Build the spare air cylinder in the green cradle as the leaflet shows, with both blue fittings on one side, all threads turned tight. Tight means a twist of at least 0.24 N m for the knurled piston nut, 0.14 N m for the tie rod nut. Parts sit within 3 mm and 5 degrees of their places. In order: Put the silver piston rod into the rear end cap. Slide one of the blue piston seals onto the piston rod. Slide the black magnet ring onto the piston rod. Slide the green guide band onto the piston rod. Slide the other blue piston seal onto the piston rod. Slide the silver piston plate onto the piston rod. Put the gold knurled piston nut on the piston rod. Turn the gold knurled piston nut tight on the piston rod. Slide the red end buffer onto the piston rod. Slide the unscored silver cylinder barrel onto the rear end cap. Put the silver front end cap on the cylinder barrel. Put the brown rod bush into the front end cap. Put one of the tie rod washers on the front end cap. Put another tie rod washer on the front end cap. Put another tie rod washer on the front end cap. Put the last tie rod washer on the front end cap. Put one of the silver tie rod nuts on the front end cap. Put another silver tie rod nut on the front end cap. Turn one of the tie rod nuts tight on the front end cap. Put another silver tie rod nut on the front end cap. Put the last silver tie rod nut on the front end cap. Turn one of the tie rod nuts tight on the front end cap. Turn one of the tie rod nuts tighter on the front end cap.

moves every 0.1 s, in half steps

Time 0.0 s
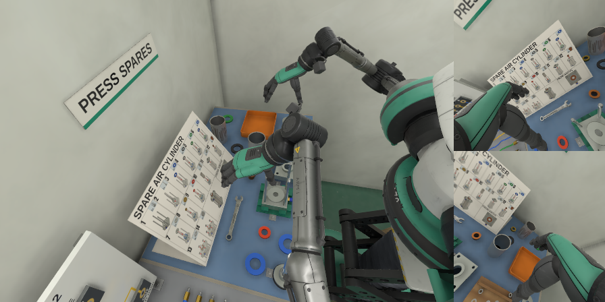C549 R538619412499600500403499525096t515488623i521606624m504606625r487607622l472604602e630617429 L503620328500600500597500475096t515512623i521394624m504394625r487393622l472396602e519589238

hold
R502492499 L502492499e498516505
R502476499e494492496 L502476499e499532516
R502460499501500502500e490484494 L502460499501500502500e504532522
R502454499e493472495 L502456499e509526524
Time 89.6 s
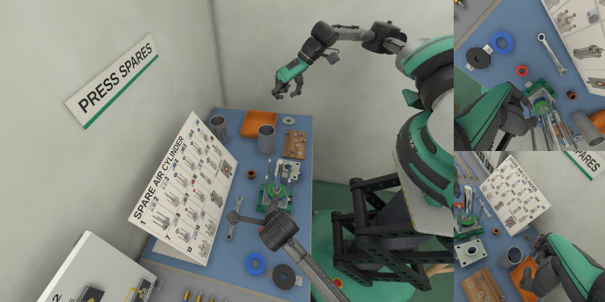C549 R541619413500600500401500484012t517528606i517566608m506543574r490540566l479539559e634594460 L521650327526531592508405530007t515469624i515438626m507456574r490460566l478461559e567616226

L499460498
L499478498
L500494500500500500500
hold
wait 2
Lt500504501i500494501
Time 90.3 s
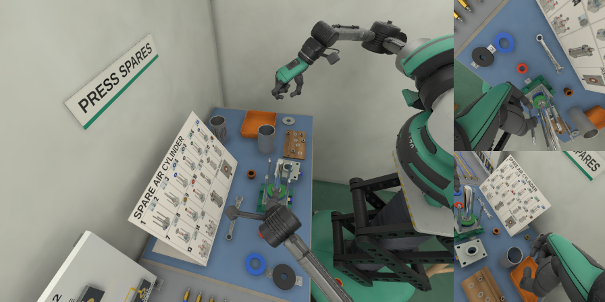C549 R541619413500600500401500484012t517528606i517566608m506543574r490540566l479539559e634594460 L521645327526531591508405530007t515469624i515438626m507456574r490460566l478461559e566615226

Lt500517502i499480502
Lt500532501i499466500
Lt500536498i500465497
Lt500527496i501477496
hold
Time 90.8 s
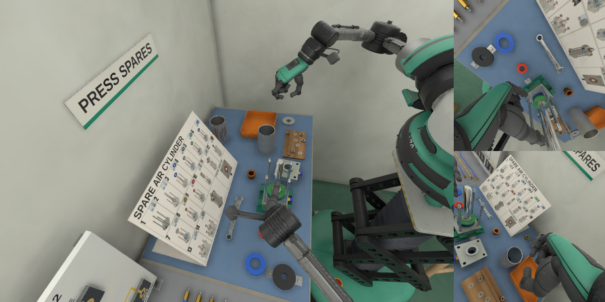C549 R541619413500600500401500484012t517528606i517566608m506543574r490540566l479539559e634594460 L521645327526531591508405530066t515507624i515397625m507456575r490460566l478461559e566615226

hold
hold
hold
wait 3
Rt500498503i499503505
Rt501490512i498513514
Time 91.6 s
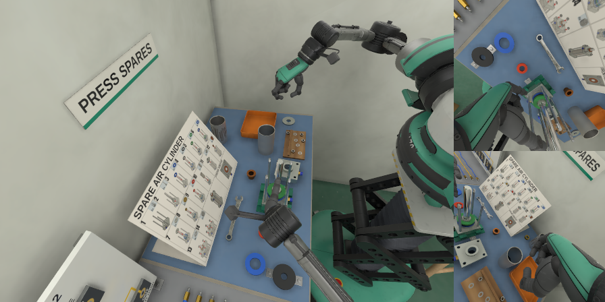C549 R541619413500600500401500484015t517526608i517569611m506543574r490540566l479539559e634594460 L521645327526531591508405530072t515513623i515394624m507456575r490460566l478461559e566615226

Rt500477517i497527516
Rt500469513i499530510
Rt498471505i500523502
Ri501512499
Rt498493499
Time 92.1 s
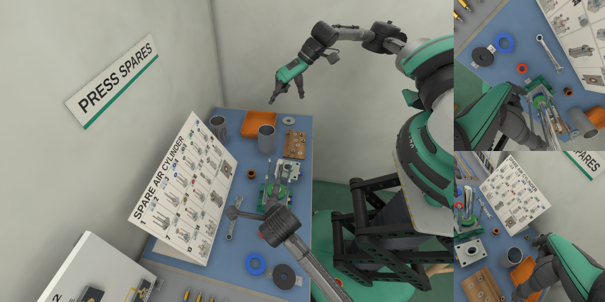C549 R541619413500600500401500484070t516489623i515605624m506543574r490540566l479539559e634594460 L521645327526531591508405530072t515513623i515394624m507456575r490460566l478461559e566615226

Rt499498499
hold
hold
hold
hold
R497500490492510493500t500506502i500497501 L496496493494504505500t500491502i500502501
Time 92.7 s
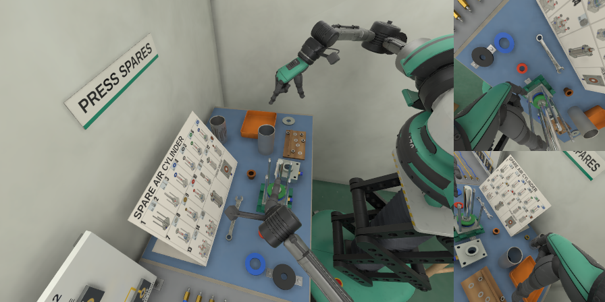C549 R541619413501600500401501485071t515488623i515604624m506543574r490540566l479539559e634594460 L521645327526532591508405531072t515512623i515394624m507456575r490460566l478461559e566615226

R493500481483520484500t500512502i500492501 L492496484485512514500t500486502i500508502
R487502470474532475500t500514501i500488501 L486514471472522525500t500485500i500511502
R486504462467540470500i500491500 L480534461461530533500t500488494i500512500
R484506459463544467500i500495499 L478544455453534537500t500489487i500511494
R486506458462546465500i500493499 L479546454453536539500t501489484i500510489e486490507
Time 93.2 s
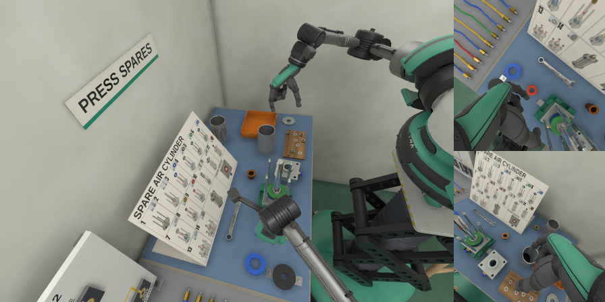C549 R538620402521592467405527515048t516504625i515590626m506543574r490540566l479539559e621599458 L517653316532566568543426552040t515490615i515413622m507456575r490460566l478461559e563613228

R487506457462548465500t500502498i500491499 L481546453451536540500t501491488i501511483
R487506457462546465500t500508500i500490500 L481548453451536540500t501488494i501511488
R487506457462546465500t500512500i500488500 L483548457453536539500t501490498i501510494
R489508456462546465500t500511500i500488500e479510490 L485550456453534539500t501490499i501510499
R489508456462546465500t500510500i500488500 L485552456453534541500i501505500
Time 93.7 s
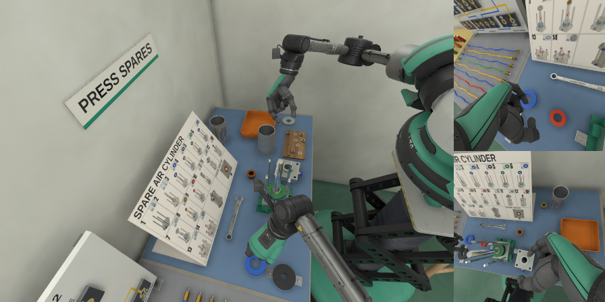C549 R535621389523565427432564535027t516516624i515572625m506543574r490540566l479539559e612603455 L511667302516596521581475553016t517474606i517430608m507456575r490460566l478461559e562613228

R491508455462546465500t500509500i500495500 L487550460456534538500i501505500
R493510454462548465500t500509500i500496500 L492546470469524527500t499506500i500502499m500500499
R493508454462548465500t500501499i500496499 L496538482481514516500t500504500i500502500m499500500
R493508454461546466500t500505499i501490498m500500498r500500499l500500499 L500524491t501500500
R494508452461546466500t499503500i499500500m500500501r500500501l500501500 Lt500499499i500502499m500500499r500500499l501500499
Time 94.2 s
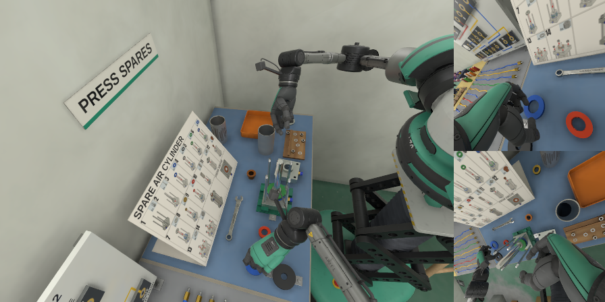C549 R531622375500528404472592527013t515525624i516562624m507543573r490540565l479539559e611609453 L508677296501600500591500541015t517475606i517433608m506456574r490460566l478461559e564615228

R495508453462546465500t500505500i500498500m499500500r499500500l500500499 Lt500499500i500501500m501500500r500500501l501500500
R496508455465542466500t500500501i499505501m500500501r500500501l500500501 L500498500t500499500i500501500
R497506463471534474500t500501500 Lt500498500i500502500m500500498r500499499l500500499
R498502474480524483500 Lt500500501i500501500m499500500r499500500l500500501
R499500489491512491500i500501500 Lt500499500i500499500l500500501
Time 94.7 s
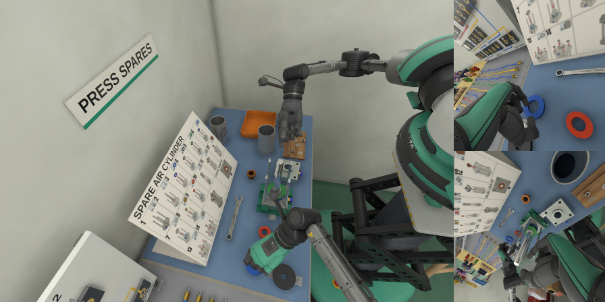C549 R529623365474506404501600506012t515528624i515566625m507543574r490540566l478539560e613614452 L508677296501600500591500542012t517473606i518435608m506456573r490460566l479461559e564615228

Lr500500501l500500501
R500500500 Li500499500m500500501
hold
L500502500
L502512499
L505524497499500503500
L505530497
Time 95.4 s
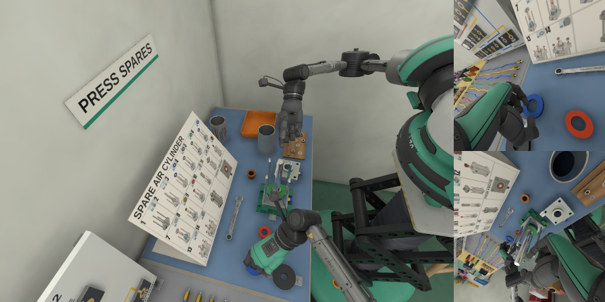C549 R529623365473506404501600505012t515528624i515566625m507543574r490540566l478539560e613614452 L509680295500600499591500542012t517472606i518434608m506457574r490460566l479461560e565616228

L504530498
L502526499
L500520500
L500512500
L500504500
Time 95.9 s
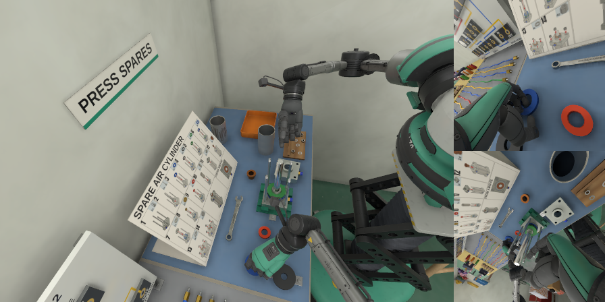C549 R529623365473506404501600506012t515528624i515566625m507543574r490540566l478539560e613614452 L509686295499600499591501542012t517472606i518434607m506457574r490460566l479461560e565618229

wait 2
L500504500t500500501
L500506500
hold
Lt501500501i500500501
hold
Li499500501
Lt501498501i500502501
Lt501495501i501504501
Lt501495500i501505500
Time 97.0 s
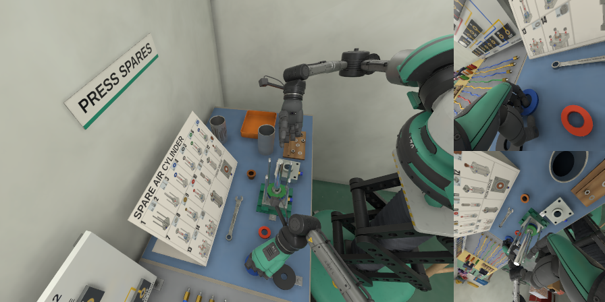C549 R529623365473506404501600505012t515528624i515566625m507543574r490540566l478539560e613614452 L509686295499600500591501542010t517471607i518435608m506457574r490460566l479461560e565618229

Li500505500
Li500505500
hold
Lt500498500i500504500
Lt500497500i501505500
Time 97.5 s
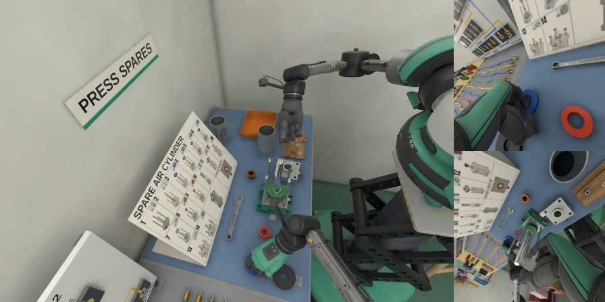C549 R529623365473506404501600506012t515528624i515566625m507543574r490540566l478539560e613614452 L509686295499600500591501542004t518467606i518440607m506457574r490460566l479461560e565618229

Lt500501500
Lt500499499i500502499m500500499r500500499l500500499
Lt501495497i501505497m500500497r500500497l500500497
Lt501491496i501507496l501500497
Lm500500497r500500497
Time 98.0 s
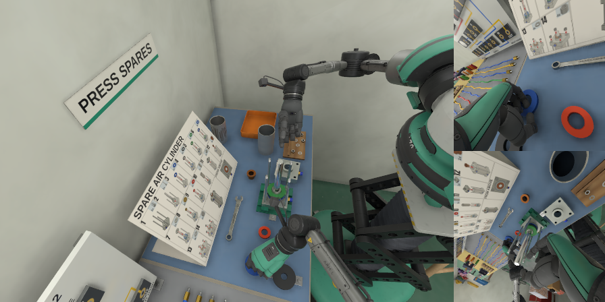C549 R529623365473506404501600505012t515528624i515566625m507543574r490540566l478539560e613614452 L509686295499600500591501542002t518466605i518441607m506457571r490460564l479461557e565618229

Li501509497m500500497r500500497l501499497
R501500502 Lm500500497r500500497
R504502518 L504496500t501492496m500500497r500500497l500500498
R510502538 L504486500i502509496m500500497r500500497l500500498
R515504562 L502478499
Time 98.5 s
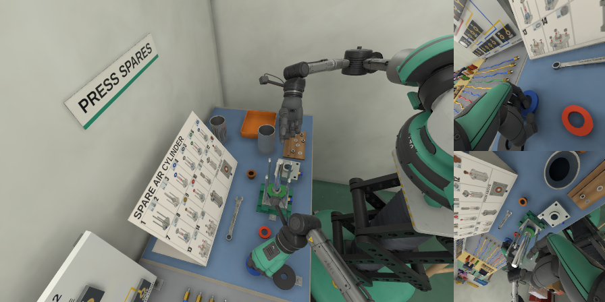C549 R531623371473506404501600505012t515528624i515566625m507543574r490540566l478539560e617613453 L509684295499600499591501542002t518466606i519441608m506456567r491460559l479460553e565618228

R520506580 L500474500500502500500t500491496m500500497r500499498l500499498
R522508589e560470521 L502464504500504500500e496480493
R521508592e556464519 L504448509500508500500
R521508592 L509426518499518498500i501509495m500499498r499499499l500499499
R523508591 L513408527499528498500
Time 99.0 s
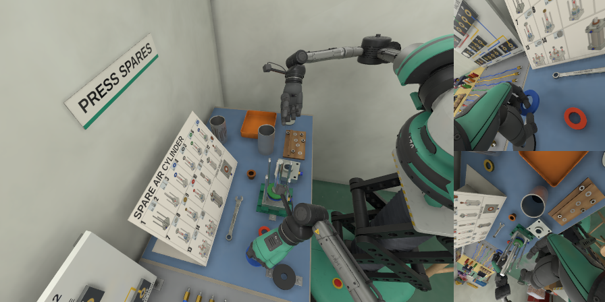C549 R537625396473505404501600505012t515528624i515566625m507543574r490540566l478539560e632605458 L511669298500600499595501532002t518466606i519441608m506456563r490459557l478459552e565613226

R522506589 L516398532500532500500
R521506583 L516396532502534499500r500499499
R514504564 L516396532500534500500
R509504540 L515396535500534500500
R500502504 L517400538499536498500e481472507
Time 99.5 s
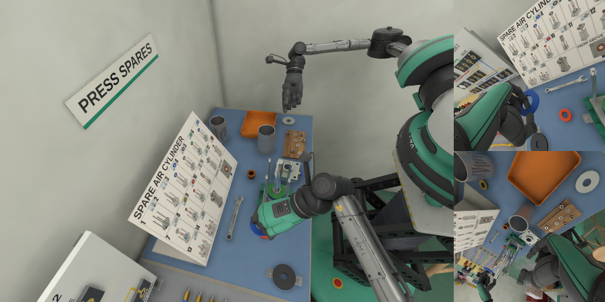C549 R541627413473506404501600505012t515528624i515566625m507543574r490540566l478539560e640600460 L515641307499600500600501500003t517466606i519441608m506455563r490458556l478458551e563605225

R492498470 L521406546499536498500
R485494438 L529422562502536499500
R481492418 L535442579502536499500
R479492410 L539462592500536500500
R479492408 L542476598499534498500
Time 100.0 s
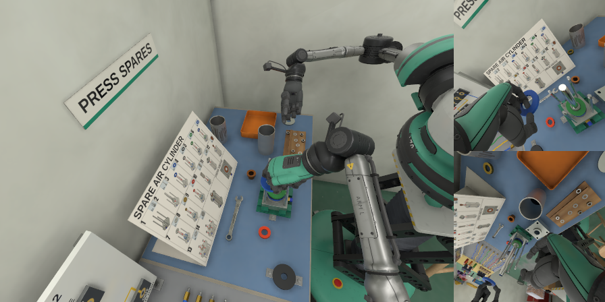C549 R536625393473506404501600505012t515528624i515566625m507543574r490540566l478539560e633605459 L524624327499600499594500466003t517466606i519441608m506455563r490458556l478458551e552603236

R477492409 L543482595499532498500e449504577
R477490409 L540486585500530500500e461498569
R479492410 L528504555503520501500
R482492415 L513520527502510499500
R487492433 L504518507
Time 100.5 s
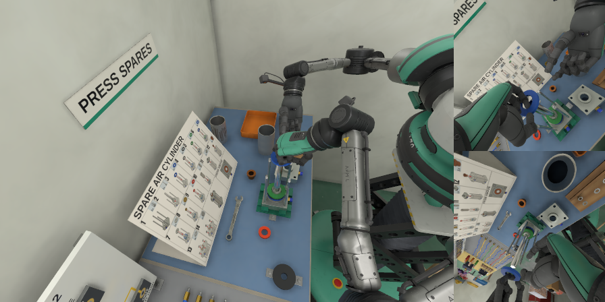C549 R530623369473506404501600505012t515528624i515566625m507543574r490540566l478539560e618612454 L532625343500600499586499449003t517466606i519441608m506455563r490458556l478458551e543605251

R489496456
R494498479 L500500500
hold
hold
hold
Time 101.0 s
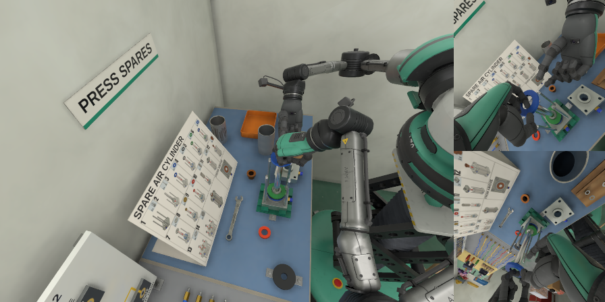C549 R529623365473506404501600505012t515528624i515566625m507543574r490540566l478539560e613614452 L532625343500600499586500449003t517466606i519441608m506455563r490458556l478458551e543606251

R502502486
R504504471498500501500
R501502466 Lt502492497i502510494r500499499
R498500470
R496500473
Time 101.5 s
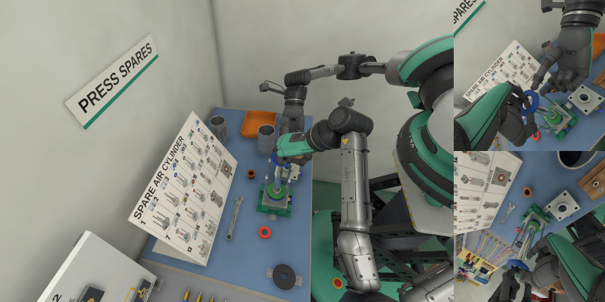C549 R529623358473505404501600505012t515528624i515566625m507543574r490540566l478539560e610615450 L532625343500600499586500449003t518466606i519442608m506455563r490457556l478458551e543606251

R494500479e481498494
R496498488
hold
hold
R502500499t500502500i500498500
Rt500504500i500496500
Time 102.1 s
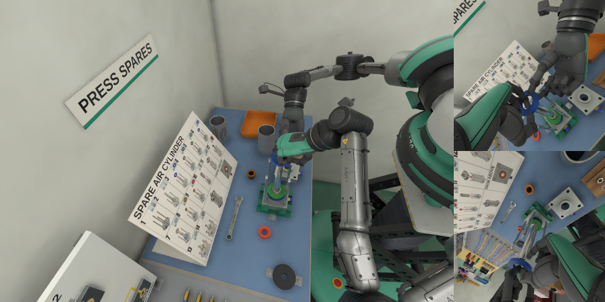C549 R528623356473505404501600505012t515528624i515566625m507543574r490540566l478539560e608615449 L532625343500600499586500449003t518466606i519442608m506455563r490457556l478458551e543606251

R500500500t500504500i500495500
Rt500504500i500495500
Rt500504500i501495500
Ri501495500
Rt500504500i501495500
